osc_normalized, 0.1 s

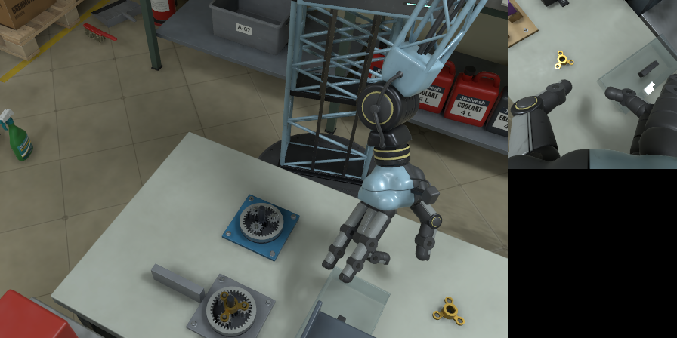R 704 171 109, 54 27 -80, 55 -83 9, 57, tips 0 -49 175, 30 125 157, 0 31 161, -30 125 157. Camera 1208 16 903, -62 -14 -77, -23 97 0

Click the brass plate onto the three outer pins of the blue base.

[0.042, 0.143, -0.003, -0.012, 0.010, 0.073, 0.41, 0.000, 0.025, -0.032, 0.000, 0.000, 0.000, 0.000, -0.016, 0.000, 0.000, 0.000, 0.000]
